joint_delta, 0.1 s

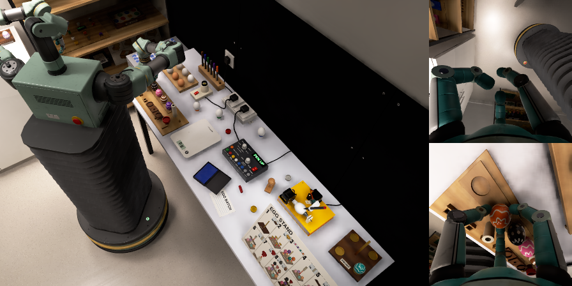R joints 78 22 -105 84 -124 83 -29, 524 -107 37, 0 0 -100, -34 -94 0, 35, tips 0 -26 146, 23 13 147, -21 12 147. L joints 103 61 -97 119 -118 110 -68, 419 301 267, 0 0 -100, -1 -100 0, 10, tips 0 0 147, 16 -10 109, -17 -10 108. Torso joints 392. Base. Camera -769 -753 1362, 57 12 -81, 20 -98 0

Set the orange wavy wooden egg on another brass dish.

R503501500503501502501484t500508497i489494495m511493495 L500500500500500500500501t500500500i500500500m500500500
